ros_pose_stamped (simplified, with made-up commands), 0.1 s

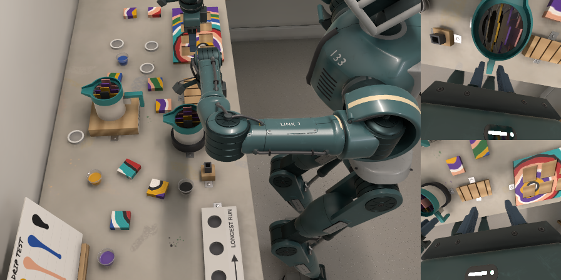R 485 -248 986, 0 1 -100, 13 -99 -1, 60. L 411 -17 914, -3 -1 -100, 13 -99 1, 28. Base. Camera 345 828 1887, 5 -61 -79, -100 -8 0
right_pose: {position: {x: 0.4851, y: -0.2480, z: 0.9861}, orientation: {x: -0.998, y: -0.064, z: 0.001, w: 0.003}}
right_gripper: {position: 0.0601}
left_pose: {position: {x: 0.4112, y: -0.0166, z: 0.9139}, orientation: {x: 0.998, y: 0.066, z: -0.017, w: 0.005}}
left_gripper: {position: 0.0277}
base: {forward: 0.0000, left: 0.0000, turn_left: 0.000}

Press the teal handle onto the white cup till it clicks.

right_pose: {position: {x: 0.4851, y: -0.2479, z: 0.9859}, orientation: {x: -0.998, y: -0.064, z: 0.002, w: 0.003}}
left_pose: {position: {x: 0.4115, y: 0.0055, z: 0.9479}, orientation: {x: 0.998, y: 0.066, z: -0.017, w: 0.005}}
left_gripper: {position: 0.0597}
